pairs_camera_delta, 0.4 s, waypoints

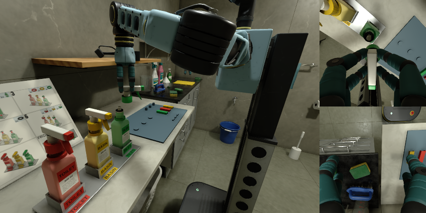R 233 -266 1127, -3 94 34, -43 29 -86, 112, tips 19 -66 131, 19 66 131, -19 66 131, -19 -66 131. L -118 -68 519, -3 94 34, -23 -34 91, 10, tips 18 12 131, 19 -14 131, -19 -14 131, -19 13 131. Base. Camera 376, 4 -94 -34

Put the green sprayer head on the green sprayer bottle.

R: position x=+0 y=+0 z=+0 rotation rx=+0.1 ry=+0.0 rz=+0.0 | L: position x=-3 y=+3 z=-9 rotation rx=-0.4 ry=-1.0 rz=-0.4 grip=-10 thumb thumb_x=+0 thumb_y=-10 thumb_z=-4 index index_x=+0 index_y=+16 index_z=-7 middle middle_x=+0 middle_y=+15 middle_z=-7 ring ring_x=+0 ring_y=-15 ring_z=-6
